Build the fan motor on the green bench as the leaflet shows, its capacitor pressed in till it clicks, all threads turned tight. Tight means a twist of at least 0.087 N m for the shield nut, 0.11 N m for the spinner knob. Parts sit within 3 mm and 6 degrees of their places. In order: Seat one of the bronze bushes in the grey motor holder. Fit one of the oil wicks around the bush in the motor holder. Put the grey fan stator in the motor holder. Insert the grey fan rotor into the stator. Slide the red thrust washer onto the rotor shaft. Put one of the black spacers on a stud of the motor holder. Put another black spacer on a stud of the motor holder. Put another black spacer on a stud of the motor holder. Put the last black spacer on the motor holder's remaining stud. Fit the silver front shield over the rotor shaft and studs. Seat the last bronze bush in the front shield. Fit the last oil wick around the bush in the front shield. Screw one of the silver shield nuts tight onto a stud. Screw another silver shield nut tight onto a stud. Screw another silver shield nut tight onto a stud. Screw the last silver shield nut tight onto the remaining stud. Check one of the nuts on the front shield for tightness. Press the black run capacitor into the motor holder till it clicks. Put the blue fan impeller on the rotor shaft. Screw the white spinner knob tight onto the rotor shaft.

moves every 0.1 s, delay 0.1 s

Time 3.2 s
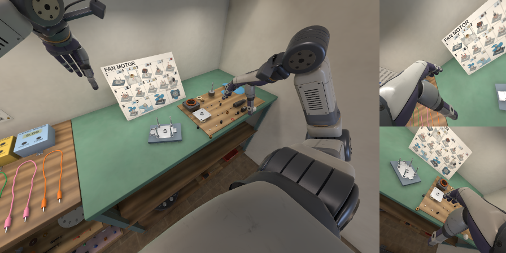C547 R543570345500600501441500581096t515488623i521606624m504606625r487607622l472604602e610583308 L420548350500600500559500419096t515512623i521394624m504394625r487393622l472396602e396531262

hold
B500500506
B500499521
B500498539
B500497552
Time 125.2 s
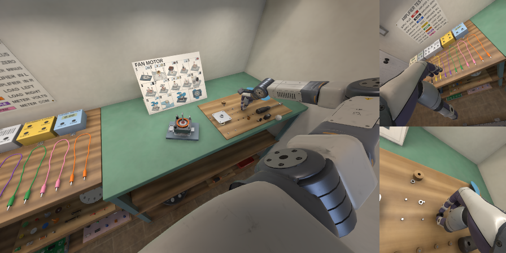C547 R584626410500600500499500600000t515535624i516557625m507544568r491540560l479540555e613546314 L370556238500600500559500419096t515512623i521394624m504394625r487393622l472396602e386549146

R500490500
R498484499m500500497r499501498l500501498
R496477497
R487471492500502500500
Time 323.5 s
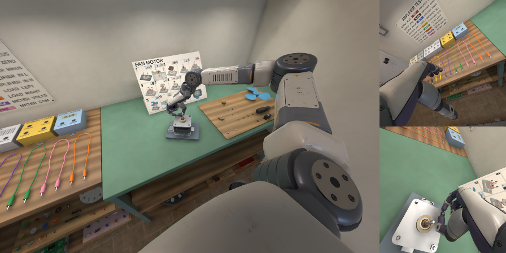C547 R483611374508599492401509511005t518532607i519559608m506546562r490543556l478542551e576543344 L370556238500600500559500419096t515512623i521394624m504394625r487393622l472396602e385549147

R499498499496444505500t500501500i499501500m500499506r500500504l501498505e461514514
R499499499496439506500m500500506r500499504l501499504
R498500498495435506500m500500506e437509514
R499502498495433506500m500499505r500500502l501498503
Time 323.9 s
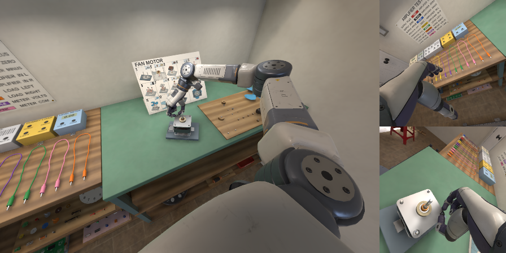C547 R483611374507599492417502444005t518533607i518561608m506545568r490542560l478540555e563549349 L370556238500600500559500419096t515512623i521394624m504394625r487393622l472396602e385549147

R500501499496433505500m500500502r500498504l501498503
R501502499496434505500m500500502e437506500
R501501499497451503500m500500502r500498503
R501500499499474500500m500500502r500500502l500501501
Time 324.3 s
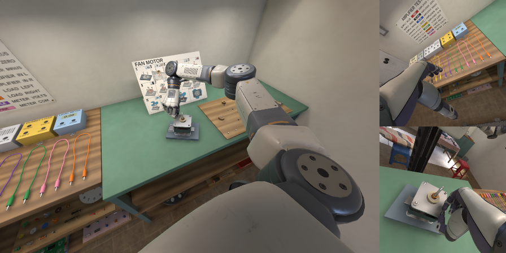C547 R483611373505600492489492401005t518533607i518561608m506544572r490540564l479538558e539553352 L370556238500600500559500419096t515512623i521394624m504394625r487393622l472396602e385549147

R501500500500492499500m500500501
R501500501t499501500m500500501
hold
hold
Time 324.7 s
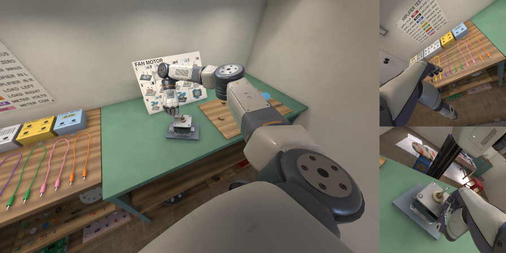C547 R483611373506599491512491401005t518533607i518561608m506544574r490540566l479539559e533553351 L370556238500600500559500419096t515512623i521394624m504394625r487393622l472396602e385549147

Rt500505500i500495500
Rt500504500
Rt500499500i500495500
R500501500501501500500i501494499
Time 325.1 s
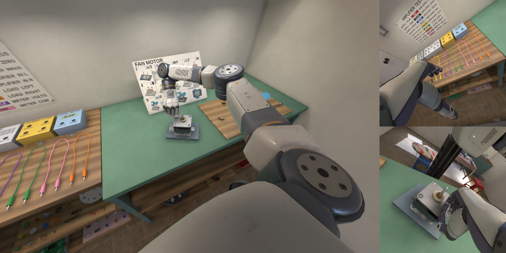C547 R483611374507599492512491401001t517535607i518557608m506544574r490540566l479539559e533553351 L370556238500600500559500419096t515512623i521394624m504394625r487393622l472396602e385549147

R500501499501506499500t500499499i500499499
R500500500501514499500t501504498i501497498m500500499r500500499
R500500501502528498500t501505497m500500497r500500497l500500498
R500501502503542496500t501505498i501496498e538497502
